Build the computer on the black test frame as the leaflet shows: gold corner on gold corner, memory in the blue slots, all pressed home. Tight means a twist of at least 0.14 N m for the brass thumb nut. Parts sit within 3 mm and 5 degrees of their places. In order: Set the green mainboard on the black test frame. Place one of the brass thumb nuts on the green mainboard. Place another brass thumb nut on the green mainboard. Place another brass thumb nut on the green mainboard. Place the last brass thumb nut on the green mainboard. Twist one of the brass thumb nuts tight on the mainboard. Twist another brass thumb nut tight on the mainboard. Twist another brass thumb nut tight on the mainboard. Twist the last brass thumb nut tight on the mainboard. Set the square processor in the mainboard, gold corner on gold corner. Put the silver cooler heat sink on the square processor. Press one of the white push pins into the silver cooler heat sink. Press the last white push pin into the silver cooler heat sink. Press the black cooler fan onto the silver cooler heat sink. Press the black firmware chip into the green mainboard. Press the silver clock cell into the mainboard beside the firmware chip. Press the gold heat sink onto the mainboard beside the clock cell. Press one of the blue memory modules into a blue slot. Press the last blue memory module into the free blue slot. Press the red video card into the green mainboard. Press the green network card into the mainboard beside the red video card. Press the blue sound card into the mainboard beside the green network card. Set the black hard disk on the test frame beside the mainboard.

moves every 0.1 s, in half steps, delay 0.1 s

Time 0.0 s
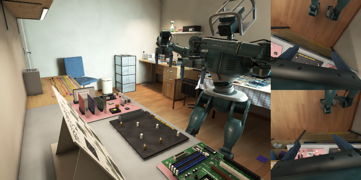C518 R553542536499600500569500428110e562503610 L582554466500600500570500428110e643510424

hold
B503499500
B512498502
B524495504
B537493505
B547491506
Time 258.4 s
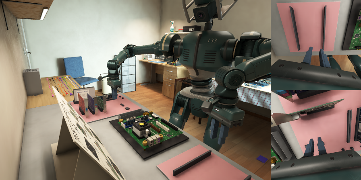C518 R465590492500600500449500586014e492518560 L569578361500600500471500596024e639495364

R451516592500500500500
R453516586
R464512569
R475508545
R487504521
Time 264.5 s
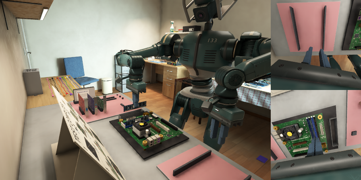C518 R500580430501600500450500586001e482526502 L569578361500600500471500596024e639495364

R500552500
R500526500
hold
hold
hold
hold
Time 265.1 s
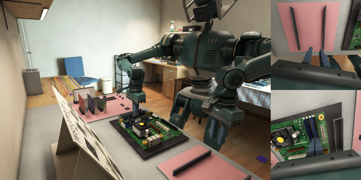C518 R500589430500600500449500586001e483532503 L569578361500600500471500596024e639495364

hold
R499498498
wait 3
R501504497
R501510497
R499514498
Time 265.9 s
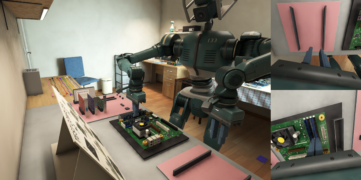C518 R500590429500600500449500586001e483532502 L569578361500600500471500596024e639495364

R500514500
R500514500
R500512500
R500512500
R500512500
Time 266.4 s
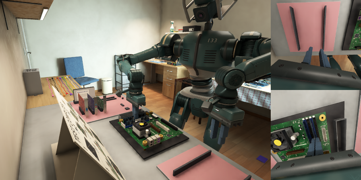C518 R500593429500600500449500586001e484533502 L569578361500600500471500596024e639495364

R500508500
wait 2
R500512500
R500522500
R500534500500500500500
R500544500
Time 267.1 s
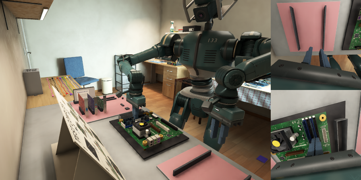C518 R500594429500600500449500586001e484534502 L569578361500600500471500596024e639495364

R501554502
R501560502
R497504497
hold
R496504495499500498500
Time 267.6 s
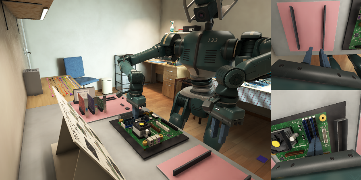C518 R500595429499600500449500586001e484534502 L570578361500600500471500596024e639495364

R496504495
hold
hold
R497502499
hold
R499500498
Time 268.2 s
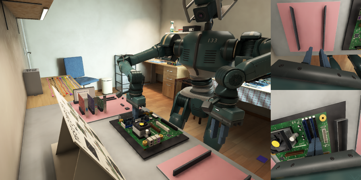C518 R500595429500600500449500586001e484534502 L569578361500600500471500596024e639495364

R499498498 L500502500
R499496498
hold
L500500500
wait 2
R499498498500500500510
R499500498
hold
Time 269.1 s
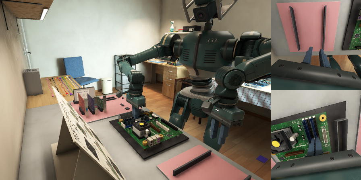C518 R500595429500600500449500586006e484534502 L569578361500600500471500596024e639495364

hold
R501502502
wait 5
R500502500
hold
hold
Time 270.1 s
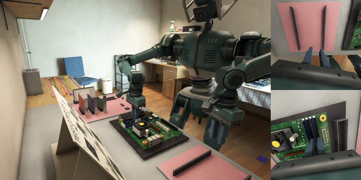C518 R500595429500600500449500586011e484534502 L569578361500600500471500596024e639495364

hold
R500480500
R498456501
R498426501
R493412505502496499506
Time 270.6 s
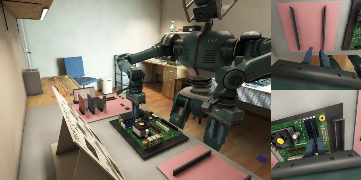C518 R500589429500600500449500586011e484532502 L569578361500600500471500596024e639495364

R464432523502476499500
R430464546500456500500
R414484559500444500500
R411488563500440500500
R412490560500438500500
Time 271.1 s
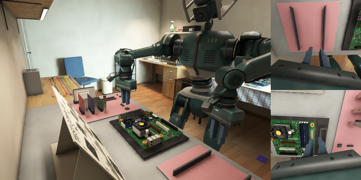C518 R485576439500600500424500565017e480524512 L569578361500600500471500596024e639495364

R410490561500438500500
R410490561500440500500
R410488561500440500500
R410488559500438500500
R410490561500438500500
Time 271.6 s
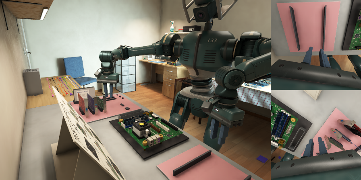C518 R461573455500600500401500515017e480520527 L569578361500600500471500596024e639495364

R410490561501438502500
R412490560501438502500
R413492557500440500500
R420498553500444500500
R446514537501462502500
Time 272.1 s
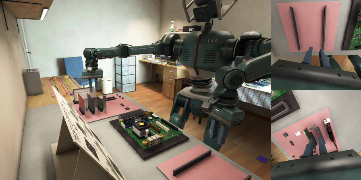C518 R438570471501600500408501461017e481518532 L569578361500600500471500596024e639495364

R473526518501482502500
R492522506
R498510501500498500500
hold
hold
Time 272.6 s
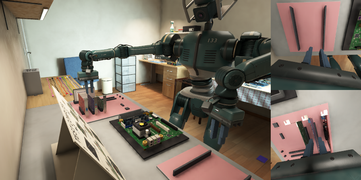C518 R432574475500600500414500449017e481519531 L569578361500600500471500596024e639495364

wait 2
R481498495
R457498490
R437500485501500502500
R433506484
R457526490
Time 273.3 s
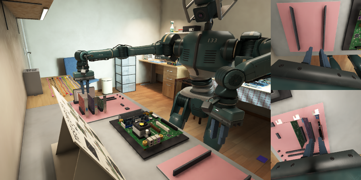C518 R424574473501600500414501449017e480519523 L569578361500600500471500596024e639495364

R483546496
R496546502
R501530502
R502512499
R500504500
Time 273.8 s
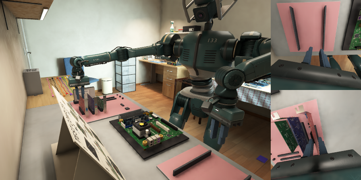C518 R419583472500600500414500449017e480522515 L569578361500600500471500596024e639495364

hold
R500500500500500500483
hold
hold
hold
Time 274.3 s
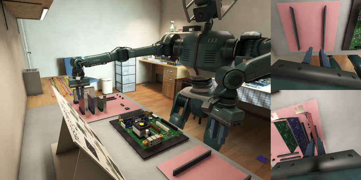C518 R419584472500600500414500449006e480522515 L569578361500600500471500596024e639495364

hold
hold
R500480500
R500454500
R500424500
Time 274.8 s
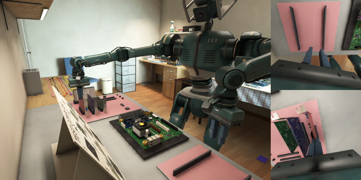C518 R419582472500600500414500449001e480521515 L569578361500600500471500596024e639495364

R500402500
R498390501
R503392497
R521414487
R543440474e501476517
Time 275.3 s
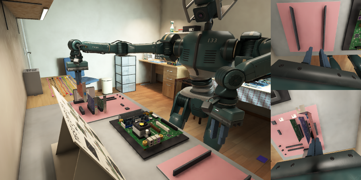C518 R419557471500600500414500449001e479511516 L569578361500600500471500596024e639495364

R568476461e499494529
R585502450e501506528
R594516446
R596516445
R598516444
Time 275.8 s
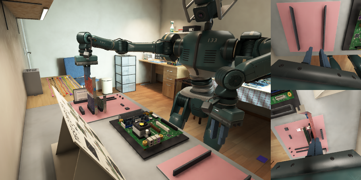C518 R437551461499600500414500449001e479510522 L569578361500600500471500596024e639495364

R596516443
R596516443
R596514443
R594514446
R594514446
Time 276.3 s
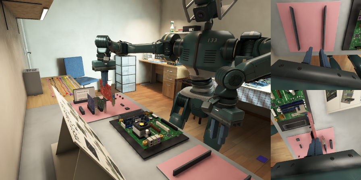C518 R463555446499600500414500449001e479513518 L569578361500600500471500596024e639495364

R594514444499500498500
R594514444
R594514446
R594514446
R594512444
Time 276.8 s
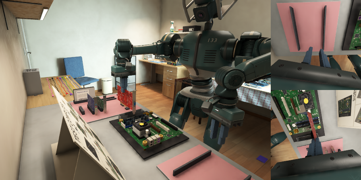C518 R488559432500600500414500449001e480516505 L569578361500600500471500596024e639495364

R592512445
R594514444e522500428
R593518447e527502428
R583530450e530516436
R569548458
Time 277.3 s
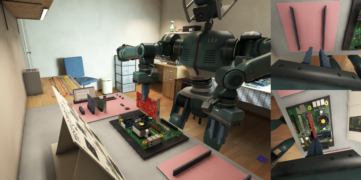C518 R514563417500600500414500449001e486518486 L569578361500600500471500596024e639495364

R542552476
R518544491
R504524498
R500508500
hold
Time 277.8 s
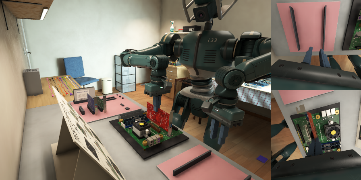C518 R524574411500600501414500449001e491524478 L569578361500600500471500596024e639495364

hold
R502506499
R504514498
R502516499
R500512500
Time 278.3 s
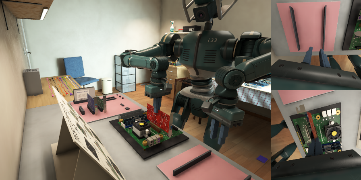C518 R524576411500600500414500449001e491524478 L569578361500600500471500596024e639495364

R500510500
R500510500
R502510499
R502510499
hold
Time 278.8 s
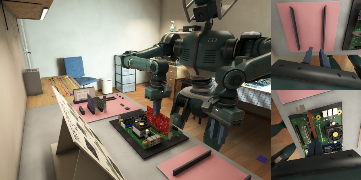C518 R524579411500600500414500449001e492526478 L569578361500600500471500596024e639495364

R500508500
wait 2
R500516500
R500524500499500498500
R500532500
R500540500
hold
